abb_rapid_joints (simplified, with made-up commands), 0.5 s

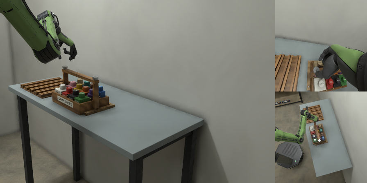R joints 12 30 107 -106 83, 477 -393 227, 13 11 -98, 13 -99 -10, 37, tips 15 21 124, 24 73 125, 6 73 125, -10 40 66. Torso joints 923. Base. Camera -1087 -492 557, 93 -18 -32, -17 -98 4
MoveAbsJ [11.6,30.2,107.0,-106.3,82.7], v10, fine, tool0;
g_MoveTo 37.5;
Set_thumb [15.0,20.7,124.4];
Set_index [23.9,73.2,124.9];
Set_middle [6.1,73.2,124.8];
Set_ring [-10.1,40.5,66.3];
Set_torso [923.3];
Set_base [0.0,0.0,0.0];

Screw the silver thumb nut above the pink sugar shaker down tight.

MoveAbsJ [15.9,31.6,111.4,-114.4,80.3], v100, fine, tool0;
g_MoveTo 37.7;
Set_thumb [15.1,20.5,123.7];
Set_index [23.8,73.7,125.1];
Set_middle [6.1,73.4,124.9];
Set_ring [-10.1,40.5,66.4];
